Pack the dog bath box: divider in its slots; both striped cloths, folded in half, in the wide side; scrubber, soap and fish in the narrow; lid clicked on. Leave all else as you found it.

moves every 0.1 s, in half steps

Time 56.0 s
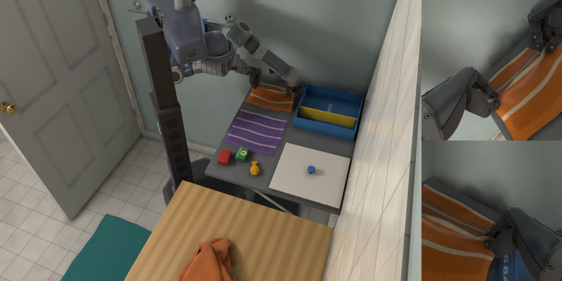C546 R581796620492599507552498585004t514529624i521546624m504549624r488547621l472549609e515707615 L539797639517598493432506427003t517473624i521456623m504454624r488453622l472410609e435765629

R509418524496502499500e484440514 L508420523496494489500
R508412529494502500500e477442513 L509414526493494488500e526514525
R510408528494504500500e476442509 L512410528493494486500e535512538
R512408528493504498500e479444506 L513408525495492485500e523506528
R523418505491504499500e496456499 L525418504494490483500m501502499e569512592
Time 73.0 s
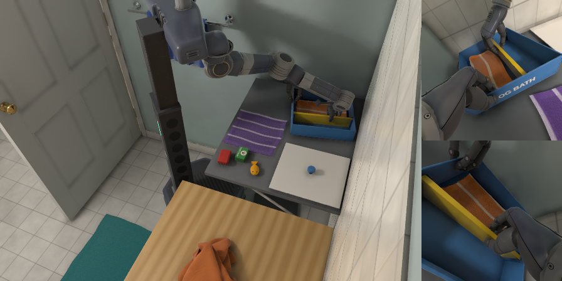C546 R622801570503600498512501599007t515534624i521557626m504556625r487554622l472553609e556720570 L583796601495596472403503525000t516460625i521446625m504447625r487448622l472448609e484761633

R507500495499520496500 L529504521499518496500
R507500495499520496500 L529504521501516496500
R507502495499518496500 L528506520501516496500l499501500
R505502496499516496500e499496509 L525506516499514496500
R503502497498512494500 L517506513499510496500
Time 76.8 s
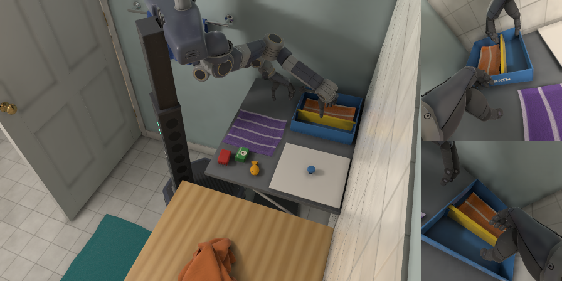C546 R607782565505600498538500593060t515509624i521584626m504584625r488585621l473587609e548710591 L565789596504597478400504500061t515491625i521416626m504415626r487415621l473413609e468766633

R432498488503506503500 L418522468504462505500
R428500488503506503500e480500522 L418522466503462503500
R427502486501506504500e483498519 L418520466505462502500
R424504485501506504500e481502519 L418518468506462504500
R420506484503508503500e482508515 L418516468506462504500
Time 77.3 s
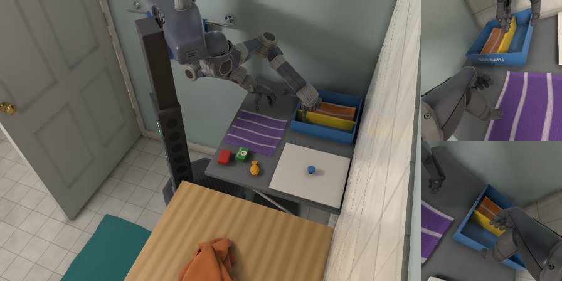C546 R590783562503600499542499591060t515509624i521584626m504584625r488585621l473587609e542711597 L545794588508598484405503468061t515491625i521416626m504415626r487415621l473413609e458768637

R418508485503508503500e483510512 L419514465506462504500
R415510484503508503500e484512510 L419512465506462504500
R414512484503508503500e486512509 L419510465506462504500
R413514482504508505500e489520504 L420508467506462504500
R415518484504506505500e492522501 L422510466506462504500
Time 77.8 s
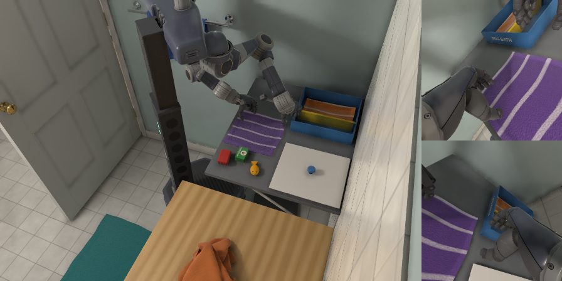C546 R565786557501600503550497586060t515509624i521584626m504584625r488585621l473587609e538714600 L521798578510599493424503435061t515491625i521416626m504415626r487415621l473413609e459767632

R422526485503506503500e496522495 L426512467504464505500
R443552489501506502500e496530489 L445518477504474505500
R463572492501504502500e496538484 L468524488501486504500
R480566499e496534484 L488522496
R492548501e498522490 L496514499
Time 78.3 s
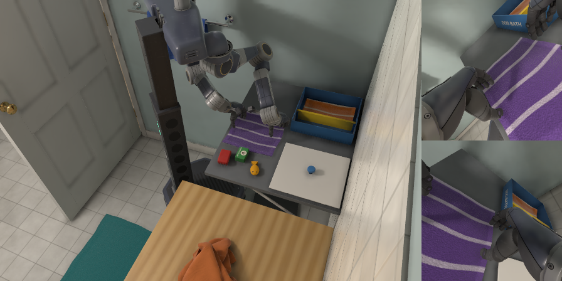C546 R553801555499600504553497585060t515509624i521584626m504584625r488585621l473587609e537723597 L511803574509600497436503423061t515491625i521416626m504415626r487415621l473413609e460766626

R498524501 L498506501
hold
hold
R498508501500498500500t500497500i500503500m500503500r500503500 L497510499502500499500t500503500i500497500m500497500r500497500l500497500
R498518501 L499520496
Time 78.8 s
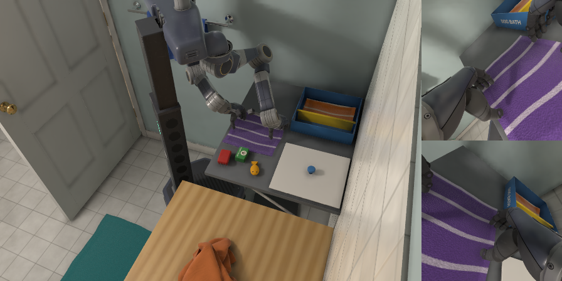C546 R554805555499600504552497585063t515508624i521586626m504586625r488586621l473587609e536725596 L511805574509600498436504423064t515493625i521414626m504414626r487414621l472411609e460766626

R498524501 L499522498
R498522501 L498520501
R498516501 L498518501
R496512501 L498514501
R496508501 L498508501
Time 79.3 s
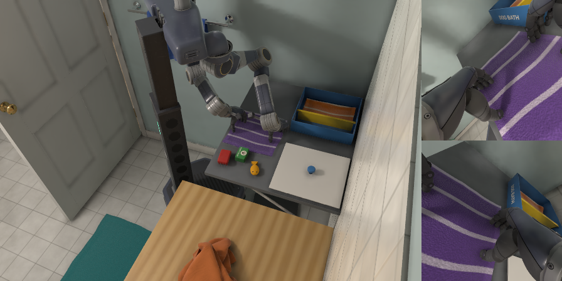C546 R554809555499600504552497585066t515507624i521587626m504587625r488587621l473587609e536727595 L511809574509600497436504423066t514494625i521413626m504412625r487412621l472410609e460766626

R498504501 L496506501t501500500
R498504501
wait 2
Rt500506500i500497499m500495500r500495500l500495500 Lt501496500i500504500m500505500r500506500l500504500
R498502501 L498504501
Ri500495500r500495500l500495500 Li500504500m500505500r500505500l500504500
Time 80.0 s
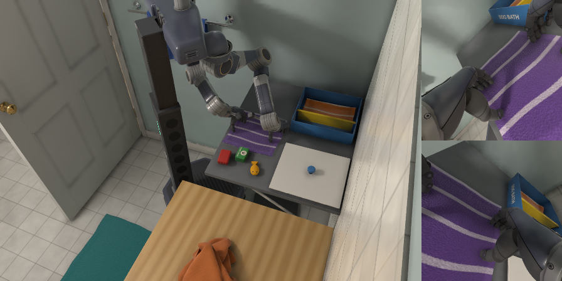C546 R553809555499600504553497585063t515507624i521585625m504585625r488584621l473583609e536727595 L511809574509600497436503423063t515493624i521416626m504415626r487417621l473414609e460766626

Rt500506500i500494500m500495500r500495500l500495500 L498502501t500495500i500505500m500505500r500505500l500504500
Ri500494500m500495500r500495500l500495500 Li500505500m500505500r500505500l500505500
Rt500502500i500495500m500495500r500495500l500495500 Lt501500500i500505500m500505500r500505500
Ri500495500m500495500r500495500l499495500 Li500505500m500506500r500505500l500504500
Ri500495500m500495500r500495500l499495500 L499504503i500505500r500505500l500504500
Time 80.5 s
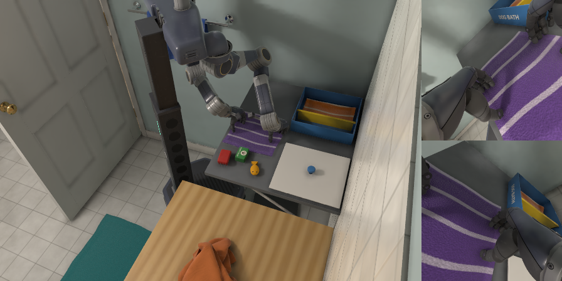C546 R554809555499600504553497585057t515507624i521577625m504580625r488576621l473575609e536727595 L511809574509600497436503423056t514493624i521423626m504420626r487424621l473421609e460766626

Ri500495500m500495500r500495500l500495500 Li500505500m500506500r500505500l500504500
Ri500496500m500495500r500495500l500495500 Li500506500m500506499r500505500l500504500
Ri500496500m500494499r500495500l500495500 Li500506500m500506499r500505500l500504500
Ri500495500r500495500l500495500 Li500506500m500506499r500504500l500504500
Rm500495500r500496500l500495500 Li500506500m500505500r500504500l500504500
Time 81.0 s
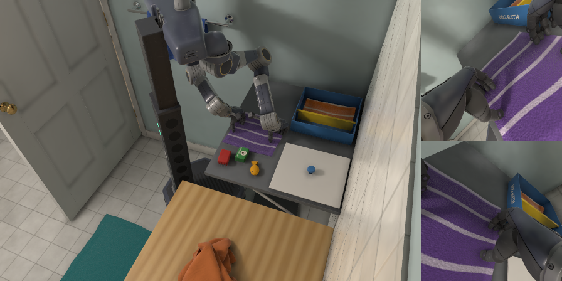C546 R554809555499600504552497585051t515506624i521571625m504574625r488568621l472567609e536727595 L511809574509600497436503423049t515493624i521432626m504427625r487432621l473427609e460766626

Ri500495500m500495500r500496500l500495500 L498502501i500506500m500505500r500504500l500504500
Ri500495500m500495500r500496500l500495500 Li500507500m500505500r500504500l500505500
Ri500495500m500495500r500496500l500495500 Li500507500m500505500r500504500l499505500
Ri500494500m500495500r500496500l500495500 Li500507500m500506500r500504500l499505500
R497500499i500493500m500494500r500495500l500495500 Li500507499m500506499r500505500l500505500
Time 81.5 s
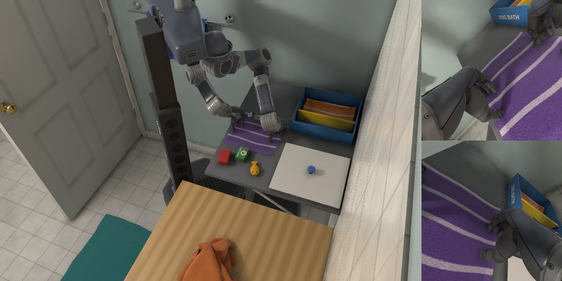C546 R554809555499600504552497585047t515506624i521566626m504570626r488562621l472559609e536727595 L511809574509600497436503423042t515494624i521442626m504432626r487438621l472435609e460766626

R497502499i500493499r500495500l500495500 L497504499i500507499m500507499r500505500l500506500
Ri500492499m500494499r500495500l500495500 Li500506499m500506499r500505500l500506500
Ri500493499m500494499r500495500l500495500 Li500505500m500506500r500505500l500506500
Ri500494500m500494500r500495500l500495500 Li500505500m500506500r500505500l500506500
Ri499494499m500495500r500495500 Li500505499m500506500r500505500l500506500
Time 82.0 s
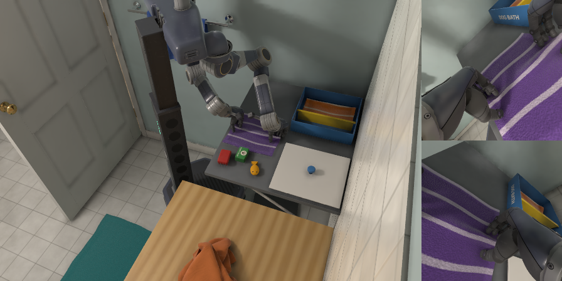C546 R554809555499600504552497585038t515507624i522558626m504562625r488554622l472551609e536727595 L511809574509600497436504423034t514494624i522450625m504438626r487446622l472444609e460766626

Ri499493500m500495500r500495500 Lt501489500i499502499m500503499r500505500l500505500
Ri500493499m500494499r500495500 L496504499t501483500i499504499m500504498r500504500l500504500
Ri500492498m500494499 Lt501477498i499507497m500507497r500503500l500503500
Ri500493498m500494499 Lt501479497i499508497m500508497r500503500
Rm500494500 L499502503t501483497m501508498
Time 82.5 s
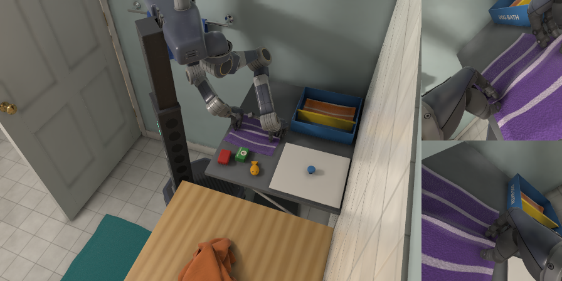C546 R554809555499600504552497585030t515507624i521549625m504556625r488547622l472549609e536727595 L511809573509600497436504423010t515476624i520457623m504445624r487452622l472450610e460766626

Rm500495500 L499502503t501489498m501506500
Rt500511500i499500500m500499499 Lt501489498m500505500l500501500
Rt501518500i500497499m501497499 L498504501t501488498m500505500
R497502497t501522499i499494498m501495498 Lt501487497
Rt501523497i499492497m501493498 Lm500504499
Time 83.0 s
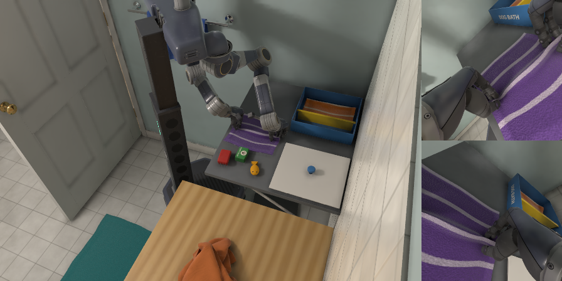C546 R553809555499600504552497585015t515519624i521545624m504553626r488547622l472549609e536727595 L511809574509600498436504423005t516473624i520456623m504451625r487453622l472451610e460766626

Rt501519497m500492498 Lt501487497
R501502502500500500500t501515497m500493498 Lm500504498
Rm500494499
Rt501515496
hold
Rt501516496
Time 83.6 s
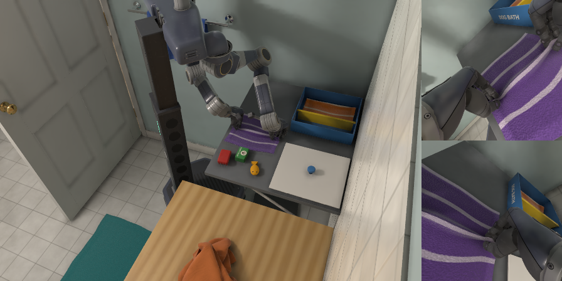C546 R553809555499600504553498585004t516526624i520544623m504545625r488547622l472549609e535727595 L511809574509600498436504423004t516473624i520456623m504451624r487453622l472451610e460766626

hold
R499492503 L498494501
R499476503 L498478501501500497500
R498462505 L500464500502502495500m501504499
R496454506499500498500 L499454503502502495500
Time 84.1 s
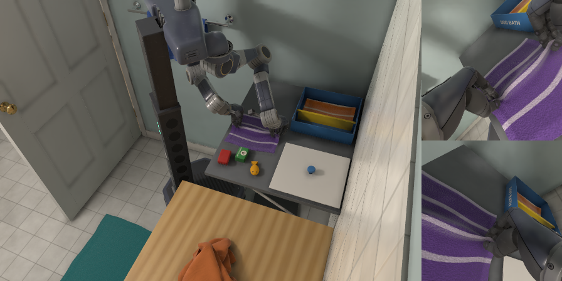C546 R554804555499600504552497585003t516526624i520544623m504545625r488547622l472549609e535726596 L512804574511599499435506424003t516473624i520456623m504453625r487453622l472451610e460766626

R501444515497500499500e495464523 L502446512502502495500t500487497
R508434527497500499500e489448536 L509434524504502492500
R512426540496500499500e478436544 L515426535505502492500
R515422548496500499500e467432550 L517422543507502489500e482502504
R516418550495500498500e458428549 L517418547507504489500e468504499
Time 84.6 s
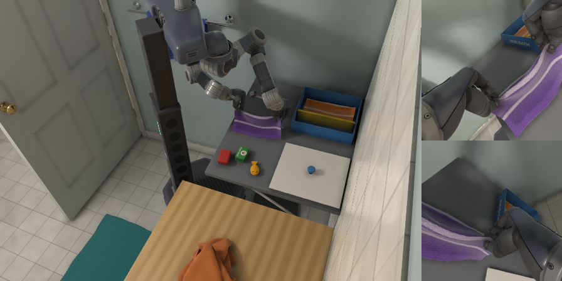C546 R557785564500600500552500585003t516526624i520544623m504545625r488547622l472549609e530711606 L516785582518598502434514426003t516472624i520455624m505453625r487453622l472451610e459766627

R516416550495502498500 L517418547507504489500e471502496
R524418544496502499500 L526420544506504487500
R539422537496500499500 L540424534508504487500
R559438521495500498500 L559440517510504486500
R580462499493502498500e519480493 L579462495509504484500
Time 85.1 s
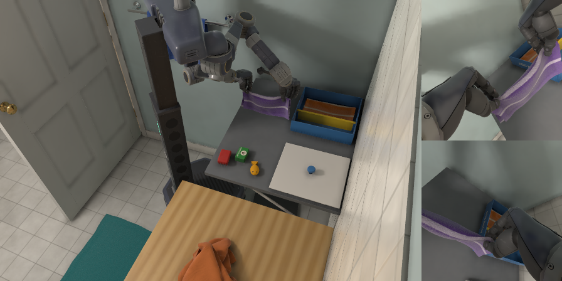C546 R568765574502600495553503585003t515526624i520544623m504545625r488547622l472549609e520696615 L528765591529595508434526430003t516472624i520455624m505453625r487453622l472451610e458766624

R593482479493502498500e549494476 L592482478509506484500
R596494472495500498500e558504471 L595494468509506484500
R593500469495500498500e562510461 L593502462509504484500
R592500467494500496500e558512460 L593502462507504485500
R591500469494502496500e553510460 L591502463507506485500
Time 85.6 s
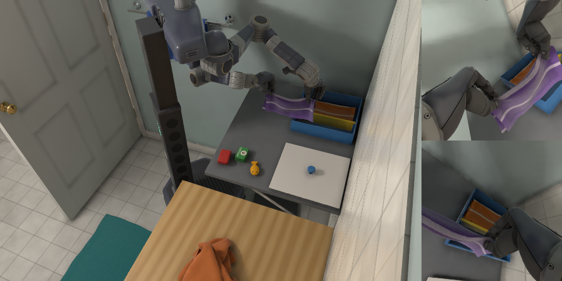C546 R592764566503599490554507584003t515526624i520544623m504545625r488547622l472549609e535696606 L552764584541590514435540435003t516471624i520455624m505453625r487453622l472451610e466760614

R591500469493502498500e552512456 L592504465507506485500
R594498471495500498500e554510449 L593504464507506485500t500488497
R595500468494500496500e551510446 L593502464505506485500
R591500469494502496500e549506442 L591504463505506485500
R588498473494502496500 L587502464505506485500
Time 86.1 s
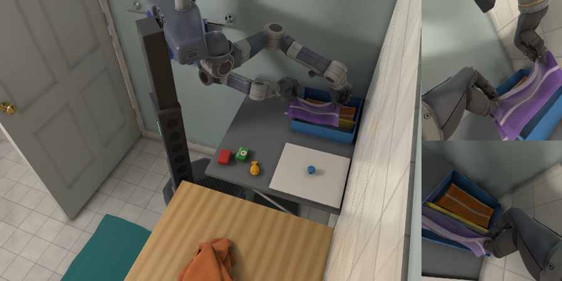C546 R621764557504599484555511583003t515526624i520544623m504545625r488547622l472549609e549698591 L581765574554582519438554442003t516471624i521454624m505453625r487453622l472451610e480751605

R575498477 L575502471506506487500
R551498484497500497500 L553502481503504490500
R529498492497500497500 L528502490500502494500
R508496499 L508498497
hold
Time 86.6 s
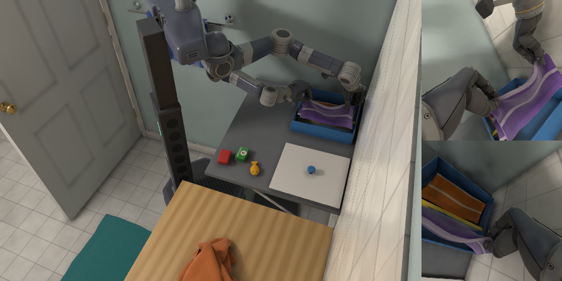C546 R632765553505598482555512582003t515526624i520544623m504545625r488547622l472549609e556700582 L592765570559578520441559445003t516471624i521454624m505453625r487453622l472451610e489743601

hold
hold
hold
R498500501 L498500501
R498500501
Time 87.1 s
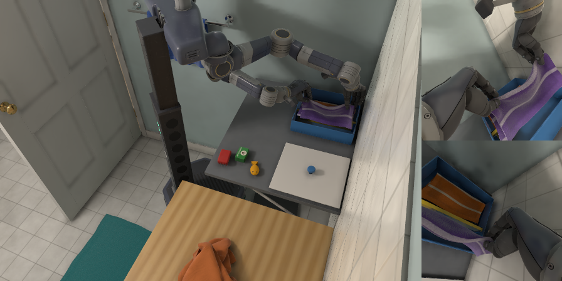C546 R632765553506598482555512582003t515526624i520544623m504545625r488547622l472549609e555700582 L592765570559578519440558445003t516471624i521454624m505453625r487453622l472451610e489743601

hold
hold
hold
hold
hold
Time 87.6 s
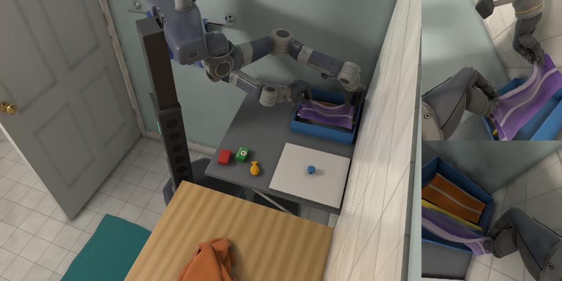C546 R632765553506598482555512582003t515526624i520544623m504545625r488547622l472549609e556700582 L592765570559578519440558445003t516471624i521454624m505453625r487453622l472451610e489743601

hold
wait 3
R497516503 L499518504
R498538507 L502540510
R502560518500502500500e500528494 L505558519500502500500
R507568531501502497500e497528497 L510566533501502502500
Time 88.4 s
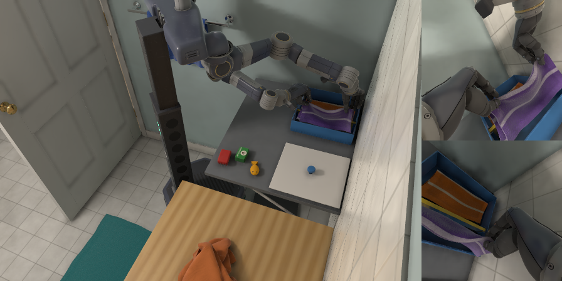C546 R633773555506598482556512582003t515526624i520544623m504545625r488547622l472549609e555704581 L593773572559578519440558445003t516471624i521454624m505453625r487453622l472451610e489744602

R516558550507502491500 L519558553500506506500
R521544565512504485500 L524542568500510511500
R524532572515506484500 L530530576498510513500
R527524575515504484500 L530524578498510513500
R526522572515504484500 L529522575500510513500
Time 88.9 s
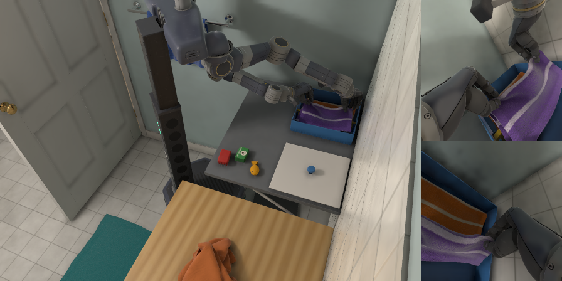C546 R640785572516598492559497580003t515527624i520544623m504545625r488547622l472549609e553710583 L600785589552584515430552450003t517471624i521454624m505453625r487453622l472451610e489751613

R524522568513504483500 L529522570500508511500
R522528560510504486500e497516497 L527526563499506509500
R519532553509502490500 L520532555500506506500
R514538540 L513540542
R508542529 L509542531
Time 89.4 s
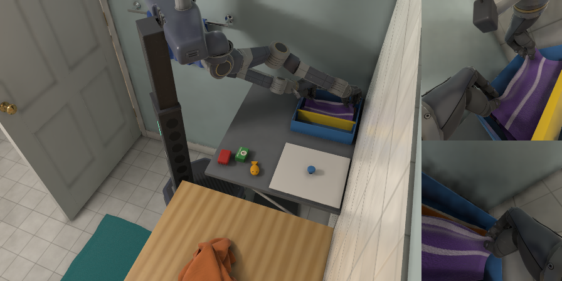C546 R646794588526597500560484578003t515527624i520545624m504546625r488547622l472549609e552716581 L607794605546588512424546454003t517471624i521454624m505453625r487453622l472451610e491753620

R506540521 L508538523500500500500
R504530518 L504530518
R500516511 L502516510
L498504505
hold
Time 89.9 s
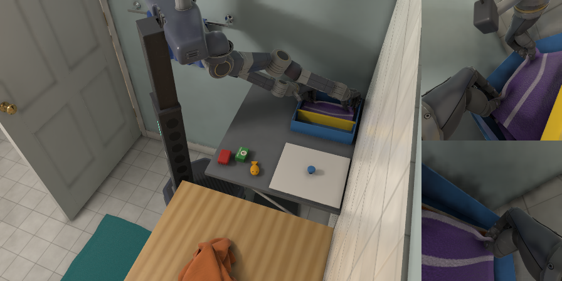C546 R648801591526597500560484578003t515527624i520545624m504546625r488547622l472549609e553721576 L609801608546588512424546454003t517471624i521454624m505453625r487453622l472451610e493752622

hold
R496496501
hold
hold
R496494501 L496496501
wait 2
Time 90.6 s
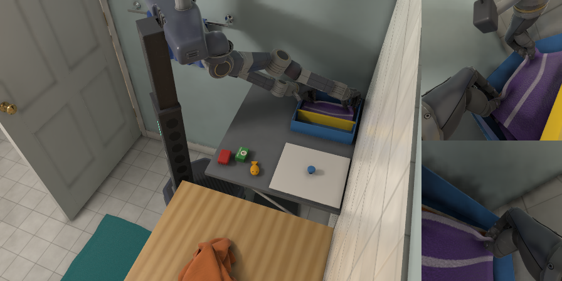C546 R648800591526597500560483578003t515527624i520545624m504546625r488547622l472549609e553720577 L609801608546588512424546454003t517471624i521454624m505453625r487453622l472451610e493753622

hold
R496498499 Li499506497r500499500
Rt501511498i500501500m500503500r499505501l499504501 Lt499491498i500500499m499498500r500494500l499495500
Rt500504499i501513502m500513501r499515501l498511501 Lt499497499i501487502m499487500r500490500l498486501
Rt500499500i501520502m500516500r500517500l500516500 Lt499502500i501484501m499482501r500479502l500482500
Ri501520500m500518500r501511499l500513500 Lt499504501i500481501m500487500r500485500l501486500
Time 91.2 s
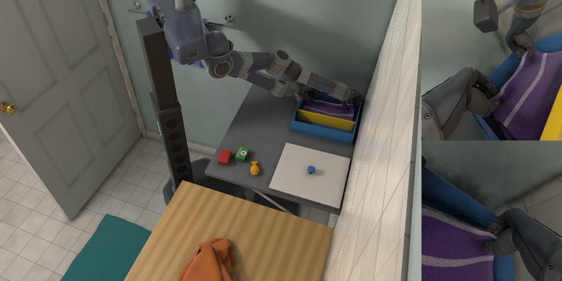C546 R648801591526597500560483578016t515529624i521559626m504560625r487562622l472562610e553721577 L608801608546588512424546454016t516471624i521443625m504438625r487437623l471436610e493753622

R496496501i500513500m500511500r501508499l501506499 Lt499504501i500487500m500491500
Ri500505500m500505500l501505499 Lr500497499l501496499
hold
R496494499 L498494501
R495478498 L497478499
